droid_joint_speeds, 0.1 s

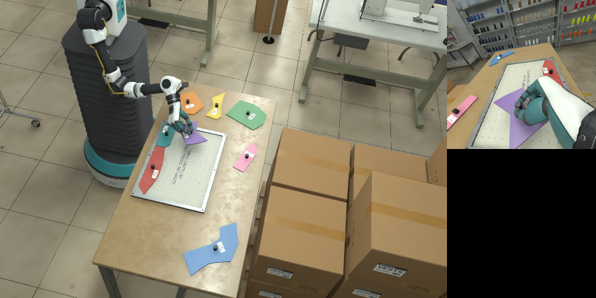R joints 16 13 98 -35 -79 116, 534 -431 84, 73 -16 -67, -21 -98 0, 3, tips 15 32 124, 16 58 126, 6 44 69, -9 40 62, -20 38 54. Torso joints 366. Base. Camera 846 -1615 1517, -8 62 -78, 97 22 8

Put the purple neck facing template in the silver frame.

[0.30, -0.33, -0.46, -0.77, -0.61, 0.62, 1.00, 0.000, 0.000, 0.000, 0.000, 0.000, 0.000, 0.000, 0.000, 0.000, 0.000, 0.000, 0.000, 0.000, 0.000, 0.000, 0.000, 0.000, 0.000, 0.00]
